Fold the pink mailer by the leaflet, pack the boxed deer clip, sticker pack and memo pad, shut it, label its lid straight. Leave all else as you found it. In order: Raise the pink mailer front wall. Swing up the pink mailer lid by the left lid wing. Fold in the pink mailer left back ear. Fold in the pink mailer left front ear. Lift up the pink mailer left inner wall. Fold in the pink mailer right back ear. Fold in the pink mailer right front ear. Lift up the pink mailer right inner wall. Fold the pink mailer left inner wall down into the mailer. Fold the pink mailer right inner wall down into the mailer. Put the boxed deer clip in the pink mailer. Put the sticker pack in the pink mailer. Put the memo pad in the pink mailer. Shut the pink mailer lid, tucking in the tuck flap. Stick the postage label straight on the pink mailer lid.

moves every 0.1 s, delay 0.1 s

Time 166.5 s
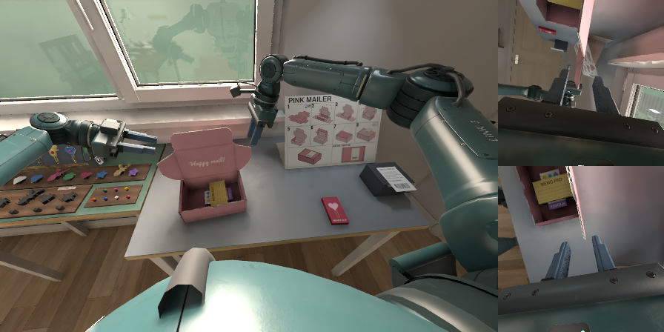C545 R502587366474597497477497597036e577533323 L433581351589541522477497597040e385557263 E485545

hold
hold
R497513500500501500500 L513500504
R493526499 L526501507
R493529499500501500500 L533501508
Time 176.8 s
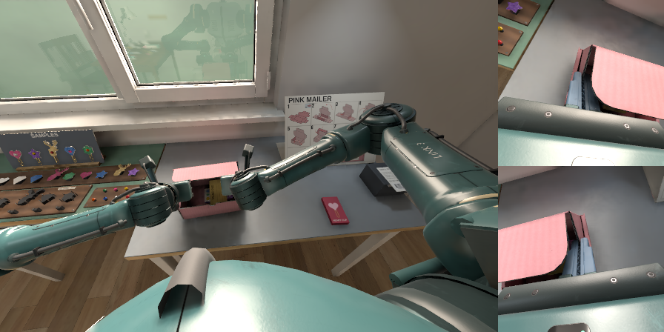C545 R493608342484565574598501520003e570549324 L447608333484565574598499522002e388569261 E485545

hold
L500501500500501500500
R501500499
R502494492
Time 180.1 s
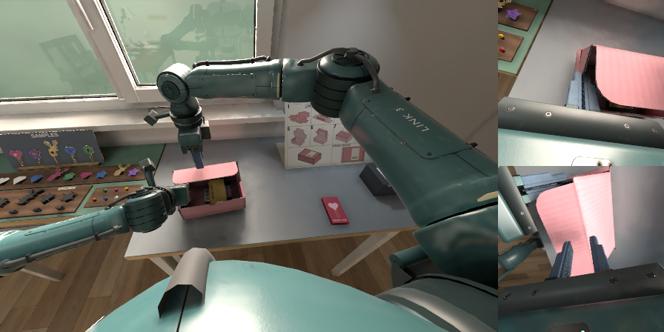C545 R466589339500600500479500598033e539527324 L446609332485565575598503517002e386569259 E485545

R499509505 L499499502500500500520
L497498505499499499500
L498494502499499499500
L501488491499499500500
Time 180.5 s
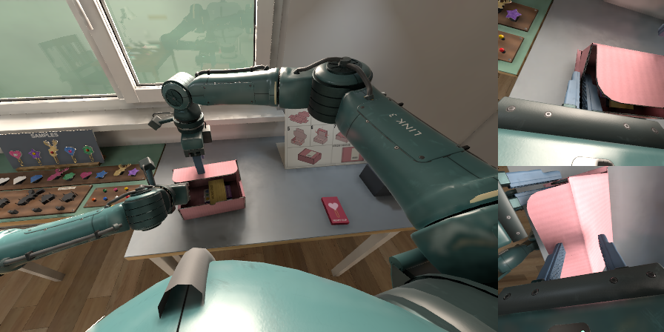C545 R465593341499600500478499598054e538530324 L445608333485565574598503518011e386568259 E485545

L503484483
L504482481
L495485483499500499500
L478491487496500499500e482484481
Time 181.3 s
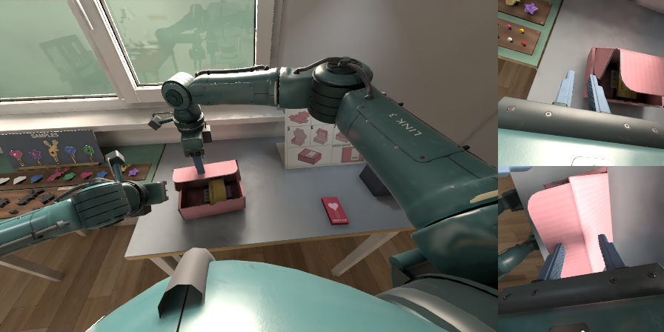C545 R465593341499600501478499598054e539530324 L436601325489574566598498519022e377560249 E485545

L482515518487501479478
L491516536489505469500
L498515548492507464500e510521509
L500512547495507465500e519533517
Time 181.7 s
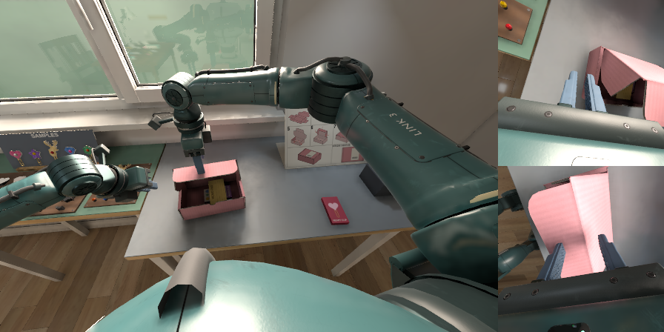C545 R465592341499600501478499598054e538530324 L428608334517584551593470519009e375558245 E485545

L501512541496507468500e524532525
L507513536495507474500
L517516531493508481500
L524519527492509486500
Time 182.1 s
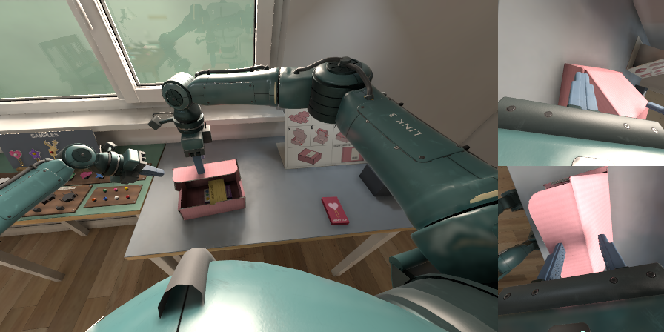C545 R465593341499600501478499598054e539530324 L429612352558570542572432515000e385570255 E485545

L528521522492509490500
L531524516493509495500
L532525512493508499500
L530526507494506500500
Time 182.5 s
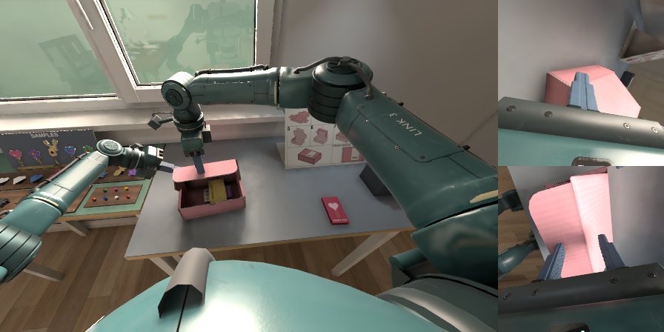C545 R465592341499600500478499598054e538530324 L440621362573563525562423514000e403573274 E485545

L526524502496503500500
L515516497
L505507493
L500502494
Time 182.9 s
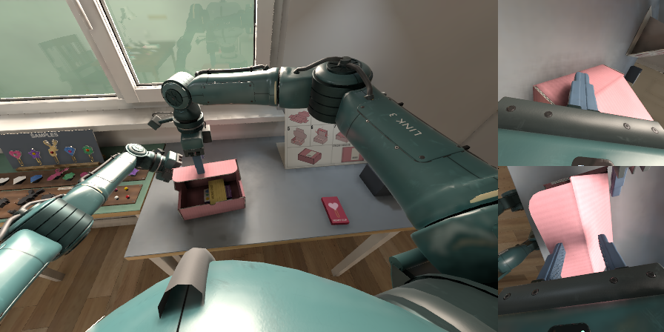C545 R465592341499600500478499598054e538530324 L451630363575564517563423515000e417573282 E485545

L499501497500500500500
L500499500
hold
hold
R499502502504500500500
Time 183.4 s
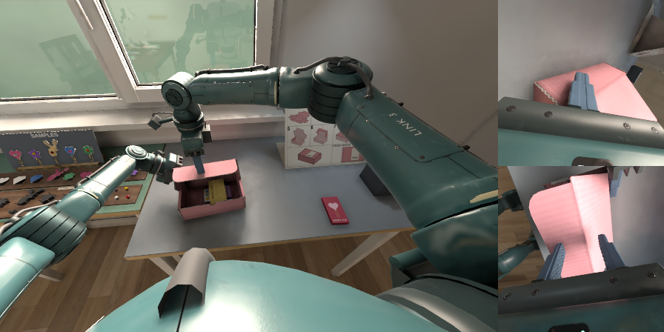C545 R465592341499600500478499598054e538530324 L451630361575564517563423515000e414574280 E485545

R499505503507499501493
R499509501510499502500
R500512499511500502478e505496501
R501515497513500502500e505494500
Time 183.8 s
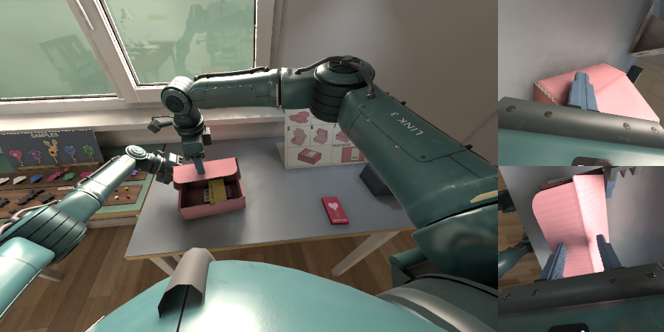C545 R465594342498600509477491597047e540529324 L451630361575564517563423515000e414574280 E485545

R501517497514500503491
R502521494512500503500
R502523494511500502500
R502523493511500502500
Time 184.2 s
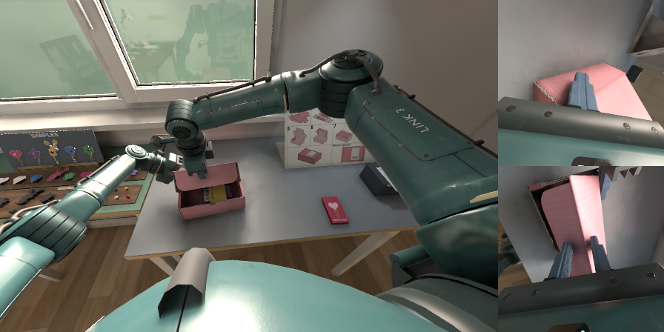C545 R465600340494596527478472593030e542528324 L451630361575564517563423515000e414574280 E485545

R502522494510500502500
R501515497506500501497
R500508500
hold
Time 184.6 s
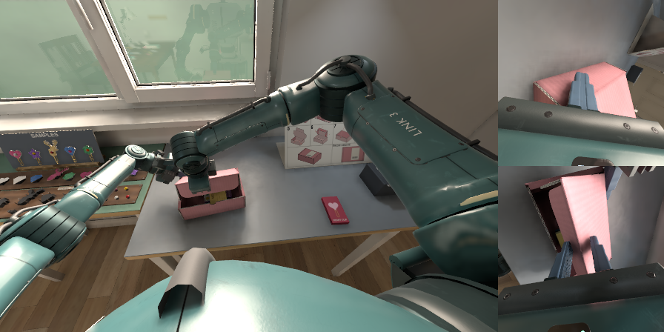C545 R466607337491591540479459589029e541529324 L451630361575564517563423515000e414574280 E485545

hold
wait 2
R500500501500500500500
hold
hold
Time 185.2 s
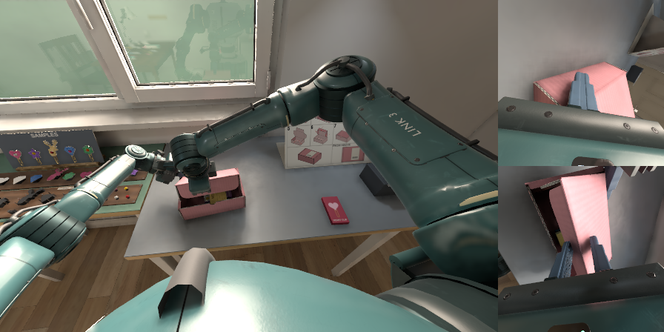C545 R466607336491591540478459589029e541529324 L451630361575564517563424515000e414574280 E485545

hold
R500501500
hold
R500506499502500501500
R501512498504499502505
R502516498505499501500
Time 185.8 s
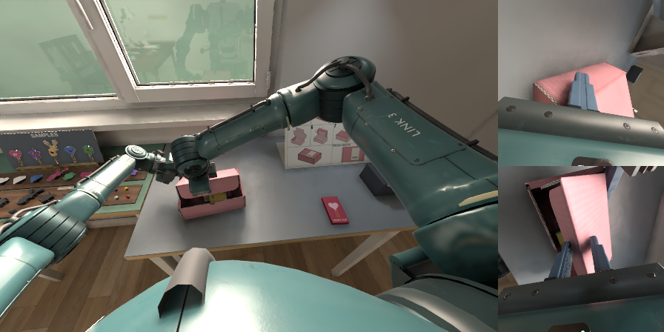C545 R466608336490590542479457588029e541530324 L451630361575564517563423515000e414574280 E485545

R501517498503500501509
R501516498502500500500
R501514498501500500500
R501511499500500500497
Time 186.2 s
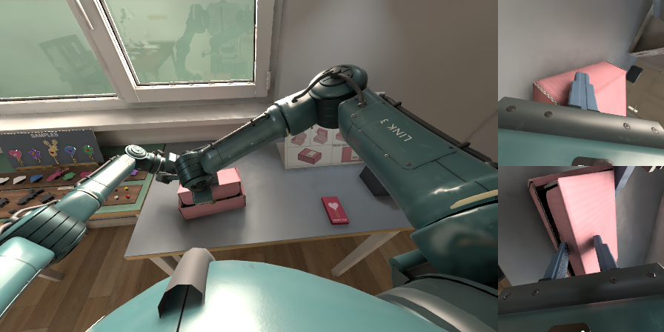C545 R467614335489588546478453586040e540533324 L451630361575564517563423515000e414574280 E485545

R500506500499500500512
R501504495
R503505490500500500512
R503507488
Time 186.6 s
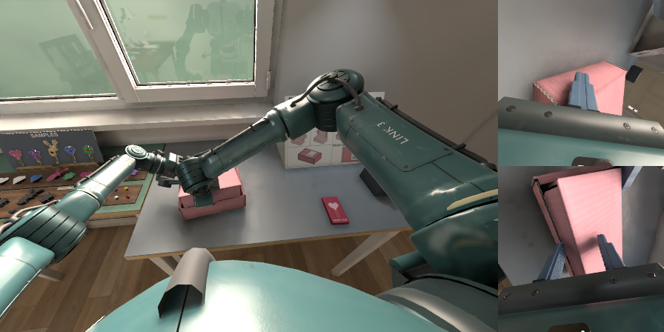C545 R467617333489589545478454586055e539534324 L451630361575564517563423515000e414574280 E485545

R502509491
R502513493
R501515494e495506499
R501515494
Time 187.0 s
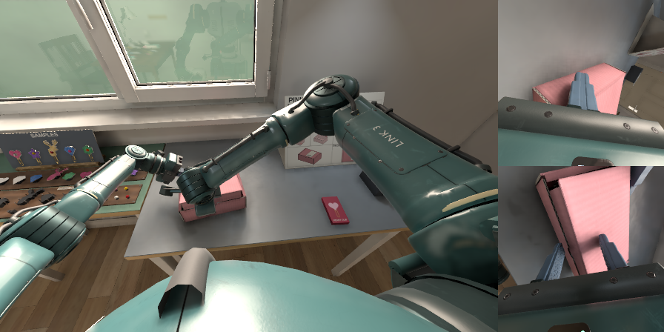C545 R468620329489588546478453585056e539537324 L451630361575564517563423515000e414574280 E485545

R501514495500500500503
R501513497
R501513499
R500509500
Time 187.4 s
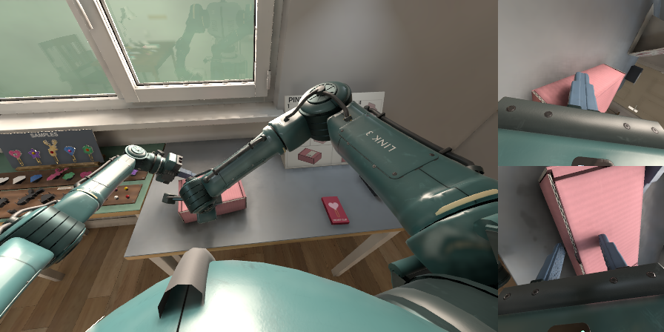C545 R468626328488588546478453585056e537539324 L451630361575564517563423515000e414574280 E485545

hold
hold
hold
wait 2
R500493501
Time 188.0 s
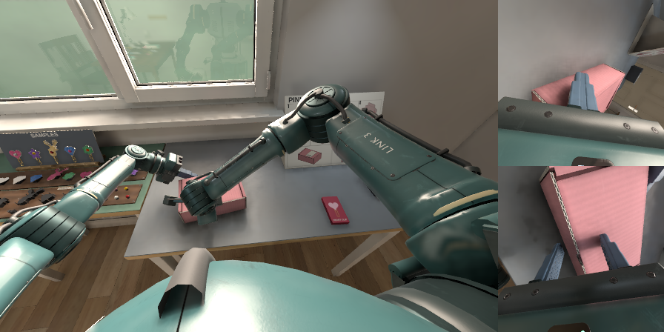C545 R468626328488588547478452585059e537541324 L451630361575564517563423515000e414574280 E485545

R502481501500500500481 L498497500500500501519
R514461503509500502500 L488483500502502504500
R530450504521501505500e520466502 L478468498505505509500
R548458512534501508500 L476462493510511518500
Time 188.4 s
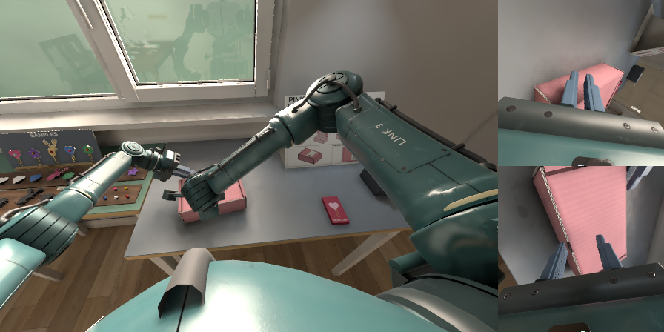C545 R473615329487583554479444580043e540535324 L448625361572567517566426512016e411573279 E485545

R560473519541500509500 L479467488513518527500
R566484519536500509500e533515504 L485473487514524529500
R569490516528500508500e555529503 L491477487513529527500
R572496514520500505500e577531497 L497483488510533523500
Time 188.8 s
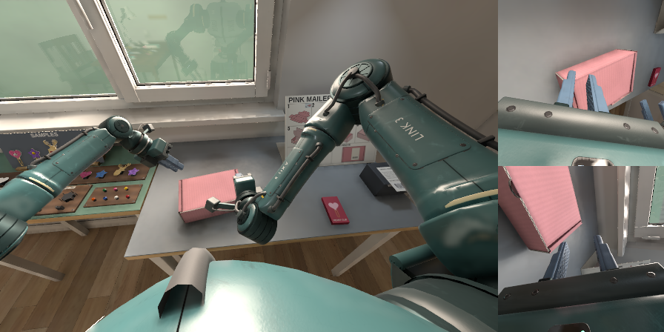C545 R497605336478544587489410543040e551532326 L440612357548587514587456478019e399565275 E485545

R573499512514500503500 L502486490507534521500
R569500510510501502500e591519471 L505490491504534518500e509482513
R564500508508501501500e597522455 L506492492502533516500
R566502503505502500500e592516440 L507494493501533515500
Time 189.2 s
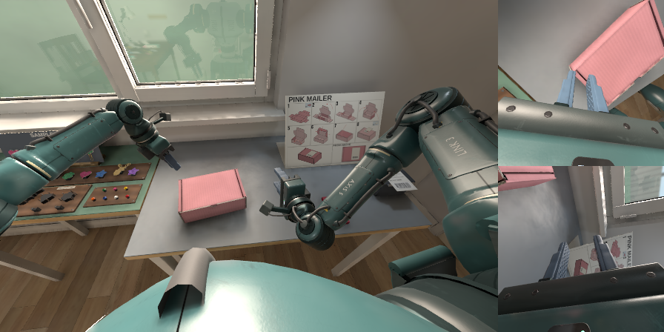C545 R527604341477526594494403525040e585541321 L440607352526597505573484433019e399556278 E485545

R565502499501502500500e581504428 L507494494501534515500
R565502496499502500500e571498416 L506494495501531514500
R564502494498502500500e557495408 L506495496501525512500
R565503494497503499500e542494406 L504497497501519508500
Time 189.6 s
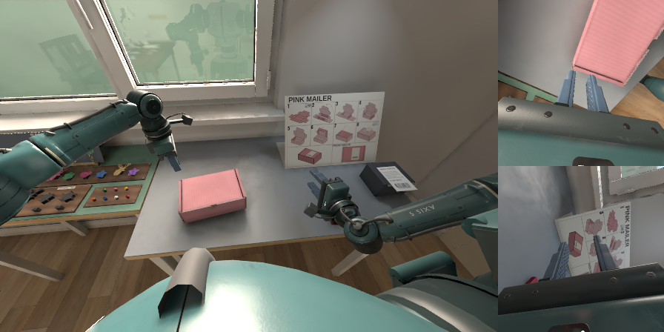C545 R554605341479524595495403524040e621544291 L443604350505600499537498407019e404551283 E485545

R568503493497503499500e526486413 L502498498500510504500e502498501
R572503493497503499500e513476430 Le501502500
R574503493496503499500e504472446
R572502493496503499500e499477456
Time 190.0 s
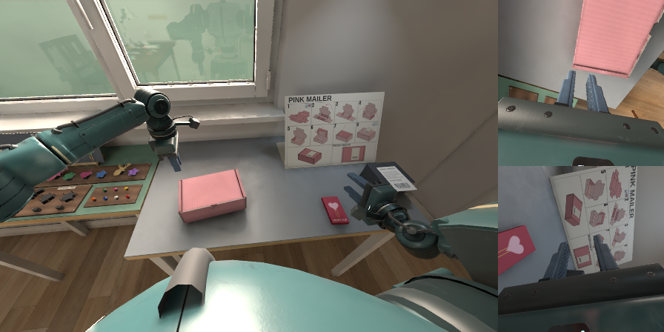C545 R583606338483529594495404528040e633538256 L444603349500600500524500403019e406550284 E485545

R572502493497503499500 L500500500500500500500
R572503493497503500500
R572503493496503500500
R568503493496503500500
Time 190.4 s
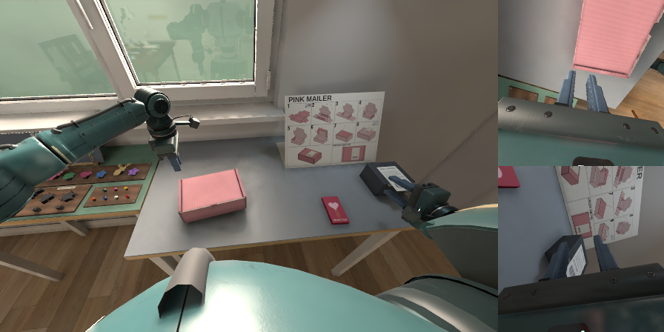C545 R614607335487534593496406534040e633530240 L444603349500600499524500403019e406550284 E485545

R556502494497502500500
R541501496498502500500
R521501498
hold
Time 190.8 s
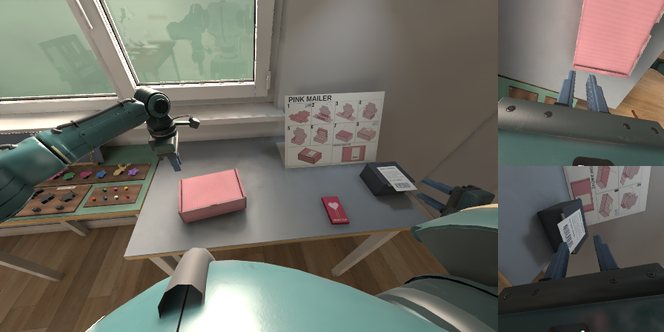C545 R636608333491538592496407538040e632525240 L444603349500600499524500403019e406550284 E485545

hold
hold
hold
R501511502508500501500
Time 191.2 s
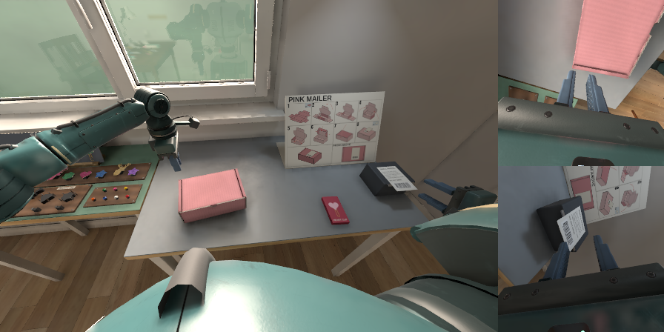C545 R636608333491538592496407537040e632525240 L444603349500600499524500403019e406550284 E485545

R502521504515500502500
R503526506518499502500e504532551
R503524506518500501500e497530567
R501519512514500501500
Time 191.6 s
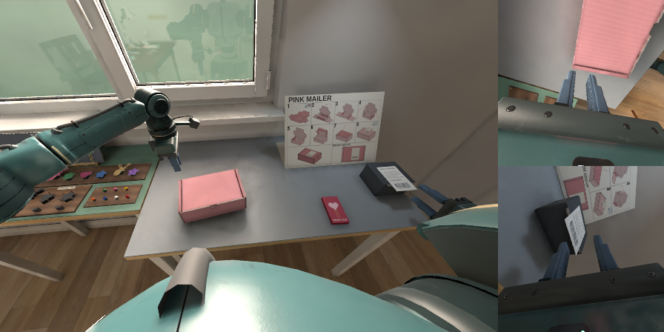C545 R637616335489518598499402518040e633535252 L444603349500600500524500403019e406550284 E485545

R499514519510500501500
R499507521
R499504517
R499501510
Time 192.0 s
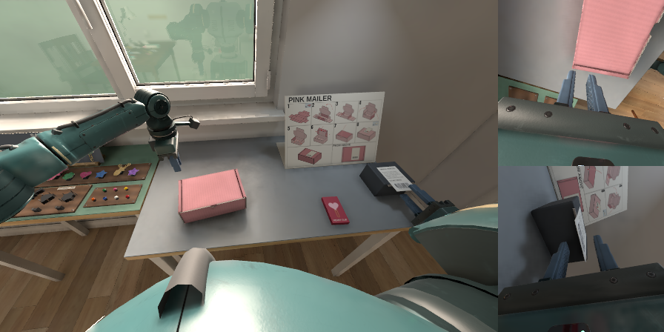C545 R637621342489506599500400506040e630545272 L444603349500600499524499403019e406550284 E485545

hold
hold
R500500500501500500460
hold
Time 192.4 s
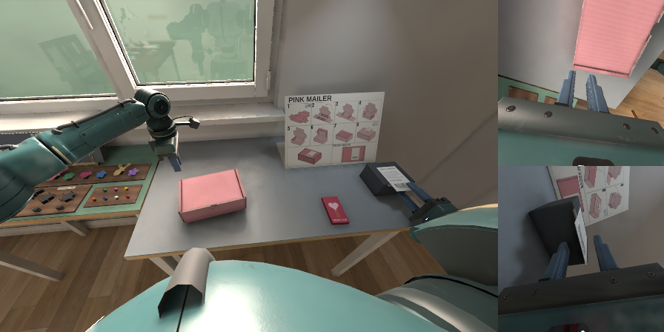C545 R636622344489506599500400506040e629546273 L444603349500600499524500403019e406550284 E485545

hold
hold
hold
hold
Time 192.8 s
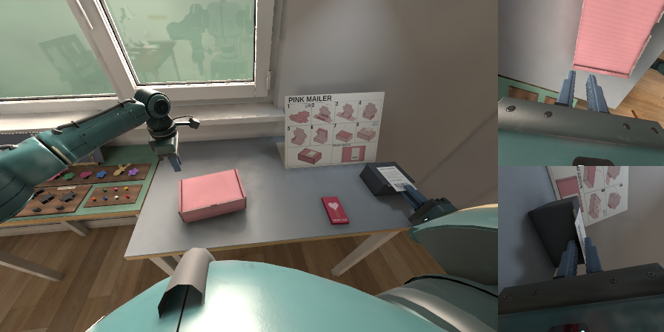C545 R636622344489505599500400505009e629546274 L444603349500600499524500403019e406550284 E485545

hold
hold
hold
hold
R498479498
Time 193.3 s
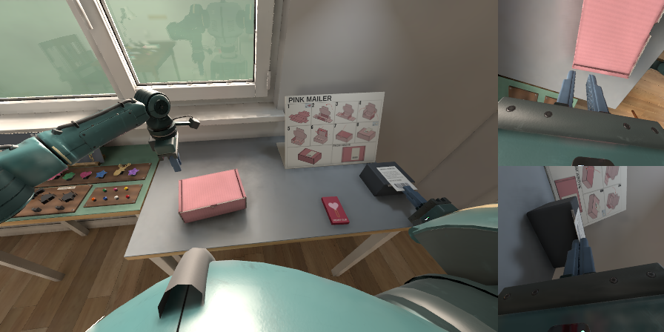C545 R636621344489504599500400504000e629546274 L444603349500600500524500403019e406550284 E485545

R492459496e513463457 Le500500501
R471461495499499499500e508467464
R451476499499497499500
R441490503
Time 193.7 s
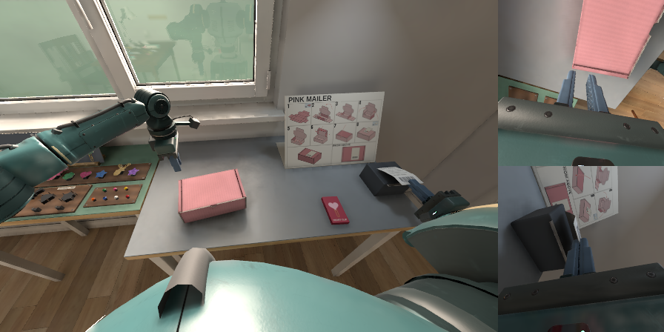C545 R631610343489506599500400506000e632536262 L444603349500600499524500403019e406550285 E485545

R441498503500498500500
R439500502500497500500
R440499502500497500500
R440500502
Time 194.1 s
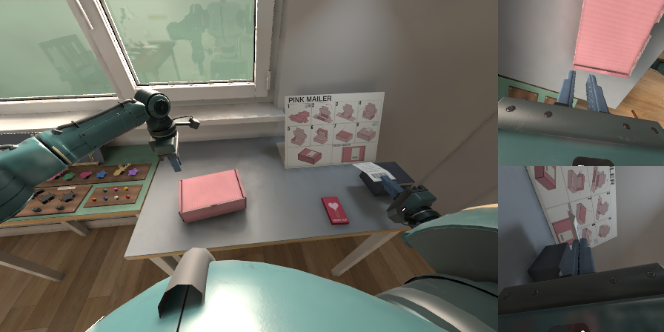C545 R606607343486506599499400506000e632536262 L444603349500600499524500403019e406550284 E485545

R440500502500498500500
R440500503500497500500
R440500503499497500500
R440500502499497500500
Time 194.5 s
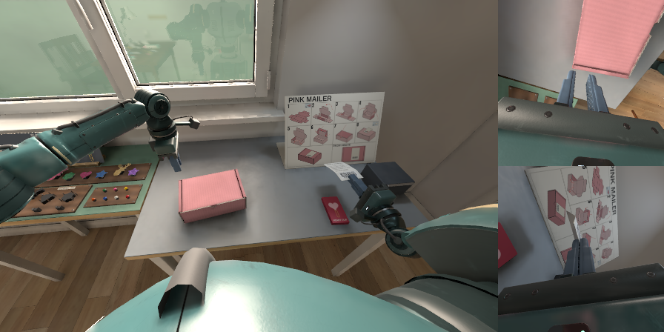C545 R580607344482506598499400506000e630543271 L444603349500600499524500403019e406550284 E485545

R440500502
R440500502500498499500e478528537
R440500502500497499500e473527538
R440499502e468527538
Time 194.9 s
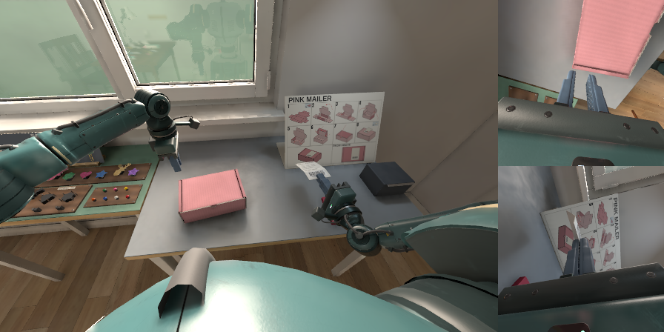C545 R554607345479508598498400507000e623554285 L444603349500600499524500403019e406550284 E485545

R440499502499498500500
R440500502499498500500
R440500501499498500500
R440501499499498500500e453525527
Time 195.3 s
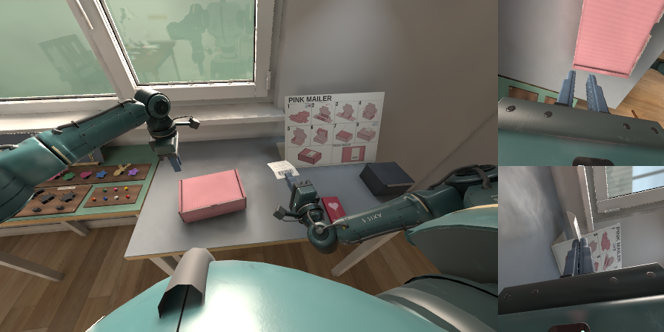C545 R529607345476508597497400508000e608566299 L444603349500600499524500403019e406550284 E485545

R441501497e450523523
R441503493500499500500e447525517
R442505488e445525511
R443507485e445524506
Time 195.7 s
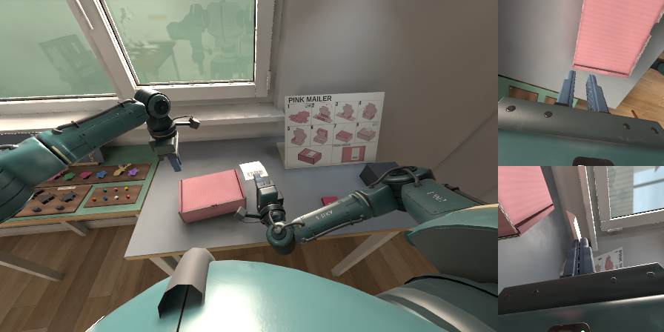C545 R500608343474509596497400508000e580580310 L444603349500600499524500403019e406550284 E485545

R444506484e445521501
R453506486e454516498
R463504489
R480502494
